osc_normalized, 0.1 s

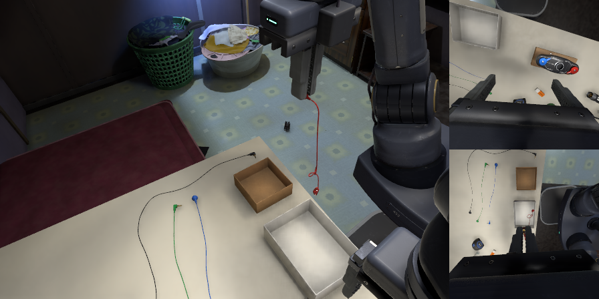R 404 -191 1169, 2 0 -100, -100 3 -2, 5. L 511 60 1049, 0 0 -100, 0 100 0, 110. Camera 669 42 1421, -34 -60 -72, -80 59 -11

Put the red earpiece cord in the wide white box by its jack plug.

[-0.003, 0.078, -0.002, 0.002, 0.009, 0.000, 1.00, 0.000, 0.000, 0.000, 0.000, 0.000, 0.000, -1.00]
